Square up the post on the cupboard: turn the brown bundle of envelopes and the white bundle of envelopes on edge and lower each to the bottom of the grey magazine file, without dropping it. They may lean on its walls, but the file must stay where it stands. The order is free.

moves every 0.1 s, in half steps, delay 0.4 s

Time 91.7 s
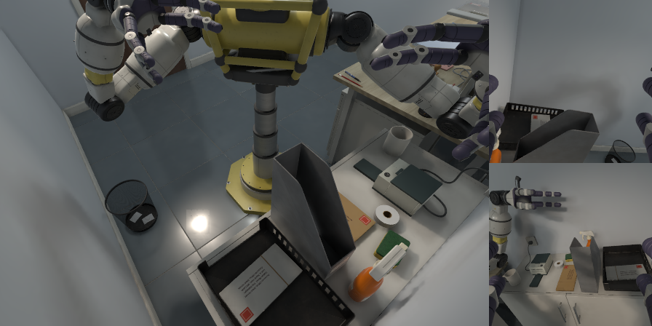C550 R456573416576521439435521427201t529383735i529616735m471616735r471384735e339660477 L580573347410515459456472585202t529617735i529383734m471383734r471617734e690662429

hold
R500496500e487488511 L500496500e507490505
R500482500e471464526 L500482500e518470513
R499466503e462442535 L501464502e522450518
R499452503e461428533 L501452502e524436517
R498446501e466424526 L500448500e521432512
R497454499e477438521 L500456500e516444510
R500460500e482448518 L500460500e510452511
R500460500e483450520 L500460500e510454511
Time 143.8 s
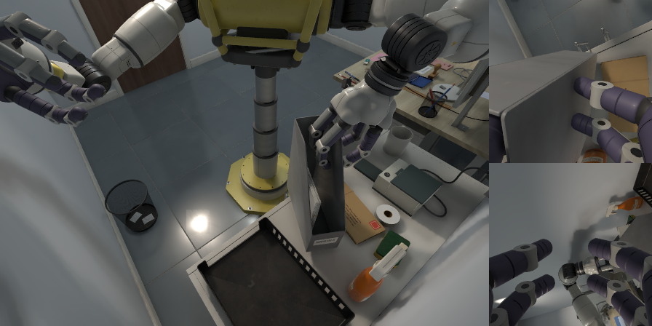C550 R421558345593515468492597522050t529462734i529538735m471538735r471463735e347622461 L551641369467594494592534519000t530516730i529490729m471488730r471513729e687558419

L471500470496476502500
L471500470496478502500
L472502471498478501500m500514493
L478504473498480501500t500495498i500509496r500486493
L483508479496486502500m500515492
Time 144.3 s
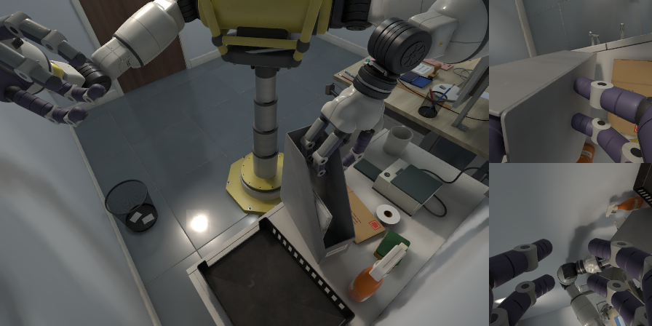C550 R421558345593515468492597522050t529462734i529538735m471538735r471463735e347622461 L545642362469594487585533540000t530516730i529490729m471488730r471513729e680552414

L491514487e483492493
L496516493496498500500r500486494e492494497
hold
hold
hold
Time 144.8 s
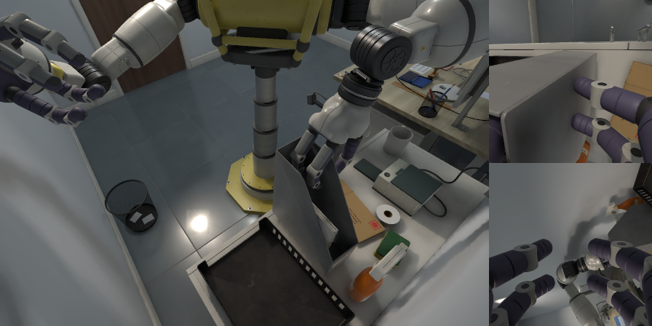C550 R421558345593515468492597522050t529462734i529538735m471538735r471463735e347622461 L538644355472594482577533554000t530516730i529490728m471488729r471513729e672549409

hold
L500500500
L500504500
L500506500496500502500
L498504501
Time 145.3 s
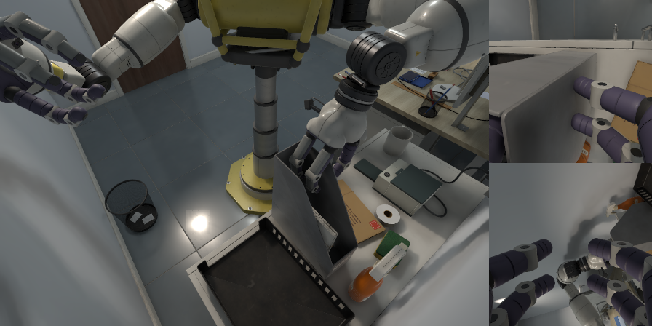C550 R421558345593515468492597522050t529462734i529538735m471538735r471463735e347622461 L538645354472594481577533554000t530516730i529490728m471488729r471513729e671549409

L500502500
L500502500
L500502500
L500502500497500499500
hold
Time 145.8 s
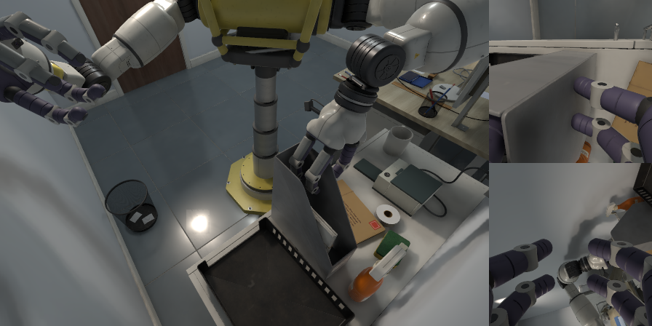C550 R421558345593515468492597522050t529462734i529538735m471538735r471463735e347622461 L538647354472594480577534554000t530516730i529490728m471488729r471513729e672550409

L499500503
L501502502
L500502500
L500502500
L500498500
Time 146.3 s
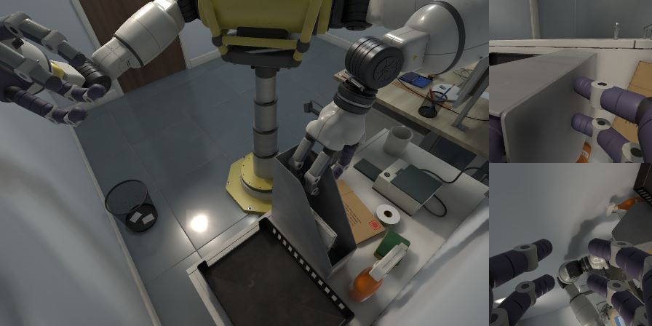C550 R421558345593515468492597522050t529462734i529538735m471538735r471463735e347622461 L538648354472594480577534554000t530516730i529490728m471488729r471513729e672550409

hold
hold
hold
Lm500516492
Lr500485493
